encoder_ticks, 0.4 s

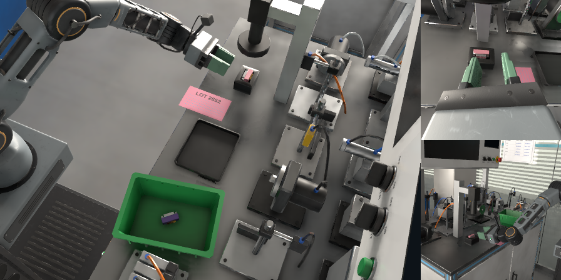R joints 24 48 86 85 -65 116, 531 -400 943, -4 -97 -24, -96 -3 28, 41. Torso joints 447. Camera -205 -614 1769, 51 16 -85, 39 -92 6
2326,2595,3024,3011,1313,3363,41,447

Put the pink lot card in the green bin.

2289,2550,3155,2979,1227,3173,34,447
